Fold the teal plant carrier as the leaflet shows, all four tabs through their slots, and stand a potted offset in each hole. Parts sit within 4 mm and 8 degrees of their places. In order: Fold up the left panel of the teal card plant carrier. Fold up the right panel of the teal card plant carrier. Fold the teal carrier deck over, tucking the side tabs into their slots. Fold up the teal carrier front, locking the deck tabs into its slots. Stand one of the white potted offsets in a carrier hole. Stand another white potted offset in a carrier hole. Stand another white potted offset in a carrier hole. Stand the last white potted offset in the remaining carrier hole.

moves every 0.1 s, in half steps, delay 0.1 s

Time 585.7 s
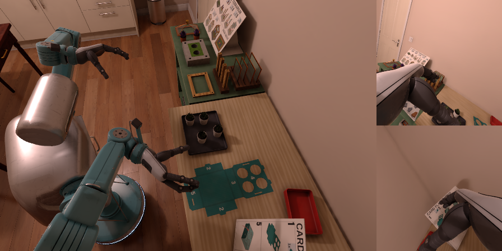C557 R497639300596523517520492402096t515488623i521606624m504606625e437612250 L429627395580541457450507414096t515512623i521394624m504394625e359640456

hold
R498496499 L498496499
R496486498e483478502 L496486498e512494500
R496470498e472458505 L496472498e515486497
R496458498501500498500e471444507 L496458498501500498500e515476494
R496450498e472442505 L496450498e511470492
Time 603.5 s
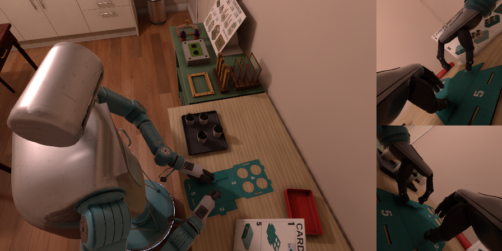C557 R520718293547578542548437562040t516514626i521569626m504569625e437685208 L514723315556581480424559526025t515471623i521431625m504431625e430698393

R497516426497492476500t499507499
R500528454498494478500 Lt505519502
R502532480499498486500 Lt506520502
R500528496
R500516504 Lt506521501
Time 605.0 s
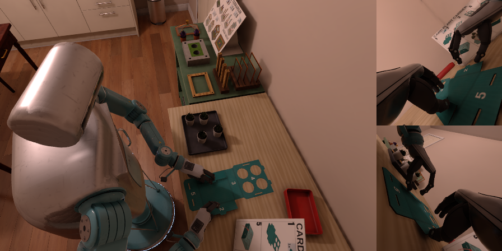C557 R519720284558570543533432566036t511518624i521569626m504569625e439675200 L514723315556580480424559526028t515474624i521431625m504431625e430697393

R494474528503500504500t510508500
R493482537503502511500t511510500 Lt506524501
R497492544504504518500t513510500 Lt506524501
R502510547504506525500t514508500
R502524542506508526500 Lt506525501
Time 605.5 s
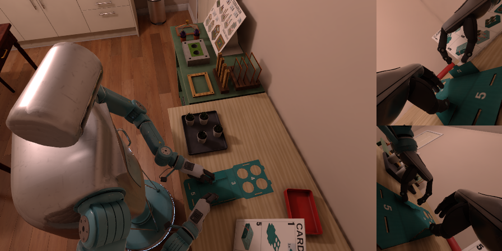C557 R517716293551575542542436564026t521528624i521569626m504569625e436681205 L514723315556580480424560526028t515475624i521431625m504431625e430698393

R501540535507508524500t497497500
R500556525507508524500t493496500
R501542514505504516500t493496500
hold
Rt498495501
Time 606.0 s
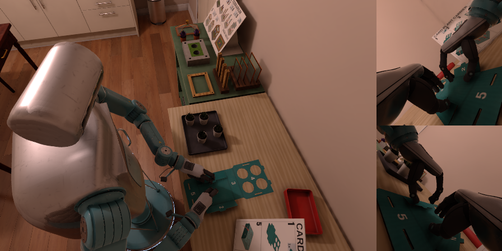C557 R517725299540581543555441559025t516529623i521569626m504569625e436689212 L514723315556580480424560526028t516475624i521431625m504431625e430697393

R503506499t498493502 Lt505524501
Rt498492502
R503496499t498492502
R504478497t498491502
R502456488498500495500t498491501
R500438470495496484500t500498500
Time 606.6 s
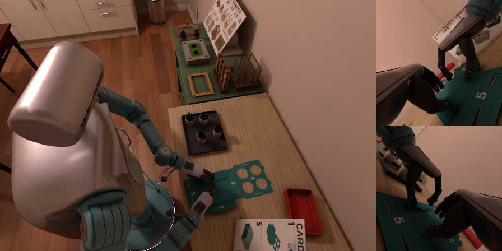C557 R517722299540581543555441559032t514522625i521569626m504569625e436689212 L514723315556580480424560526028t516475624i521431625m504431625e430698393

R502446446495494477500t501502499
R509474421496492475500t501504499
R513502418497492476500
R511524433497494476500
R504540459499496481500
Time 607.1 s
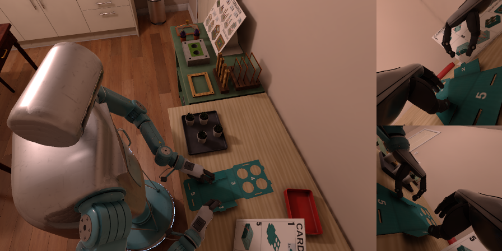C557 R519715281555572543537433564030t515524624i521569626m504569625e438670197 L514723315556580480424560526029t516475624i521431625m504431625e430697393

R500548484499498490500
R501544498
R502534501 Lt504524501
R501524503
R499512506
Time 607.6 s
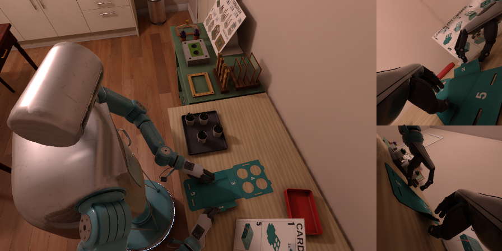C557 R519724279558570543534432565030t515524624i521569626m504569625e440673198 L514723315556580480424560526029t516475624i521431625m504431625e430697393

R497506510
R497504514
R497502514
R497500514t502497501
R498494512
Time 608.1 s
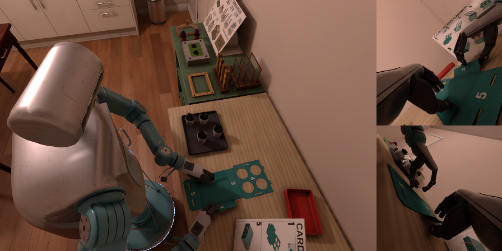C557 R518724283557570543534432565028t514526624i521569626m504569625e439675200 L514723315556580480424560526029t516475624i521431625m504431625e430697393

R500484509t502497501
R501476507
R498474508t499500500
R497474514t499501500 Lt504523501
R496474520
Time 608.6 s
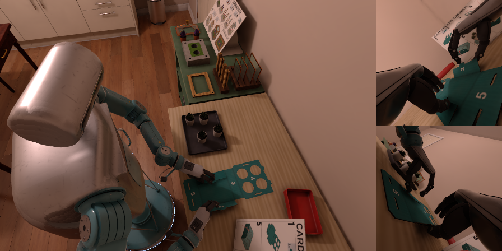C557 R518719285557570543534432565031t515523625i521569626m504569625e438675200 L514723315556580480424560526029t516475624i521431625m504431625e430697393

R496478528502502505500 Lt503523501
R500486534502504513500t500502499
R500498538503506520500t501503499
R499510540503506524500
R501528537504506525500
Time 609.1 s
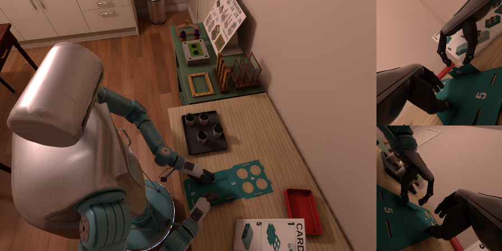C557 R517717294550576542545436563031t514524624i521569626m504569625e434683207 L514723315556580480424559526029t515475624i521431625m504431625e430697393

R502552530506508526500 Lt503523501
R502554522505506521500t502502500 Lt502523501
R501530510503502511500
Rt502497501
Rt502493502
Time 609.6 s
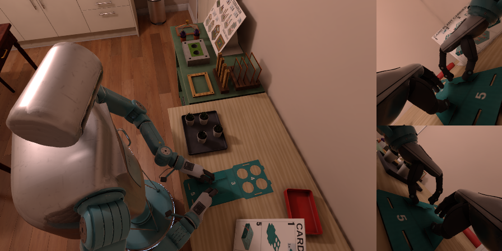C557 R517724299541581543555441559022t514532622i521569626m504569625e435689213 L514723314556580480424560526029t515475624i521431625m504431625e430697393

Rt502491502
Rt503489503 L497516501
Rt503488503 L496496500
Rt503487503 L494472499e514490512
Rt503486503 L496454498502502501500t502517501
R499514502t504484503 L505448496t500505500
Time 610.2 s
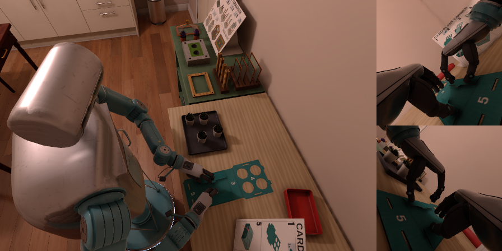C557 R517724299541580543555441558024t514530623i521569626m504569625e435689213 L513717314555581480424559527049t517495625i521431625m504431625e433696395

Rt504484503 L524466497500500500500t500497501
Rt504483502 L543488501t499484500
Rt504482502 L550506509t498482499
Rt504481502 L542514516t499485499
Rt504480502 L522512530
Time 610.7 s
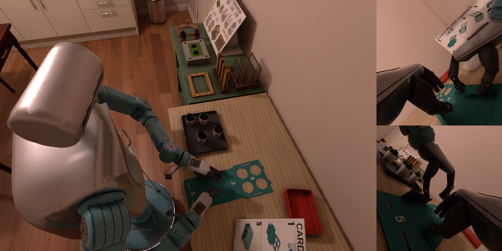C557 R517723299541580543555440558025t515529623i521569626m504569625e435689213 L522714315555581480424559527032t515479625i521431625m504431625e438693394

Rt505479502 L502506538e493492533
Rt505479502 L495500527
Rt505478502
Rt505477502
hold
Rt505476502
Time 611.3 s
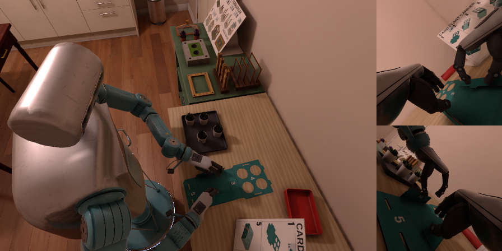C557 R517723299541580543555440558027t515528624i521569626m504569625e435689213 L522715320555581480424559527030t516476625i521431625m504431625e437692398

L501502503
Rt505475502
Rt505475502 L500500504
Rt505474501 L501500503
Rt505474501 L502500496
Rt505473501 L503502486
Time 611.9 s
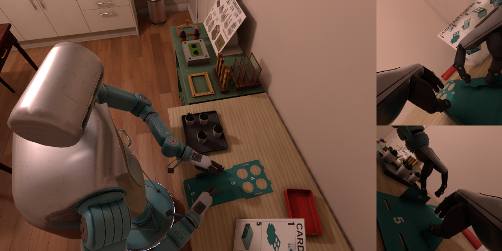C557 R517723299541580544555440558028t515527624i521569626m504569625e435689213 L522715321555581480424559527030t516476625i521431625m504431625e437692399

L507500479500496500500
Rt505473501 L511500476500490500500
Rt505472501 L512498477500486500500
L511498476500484500500
L510512482500486500500
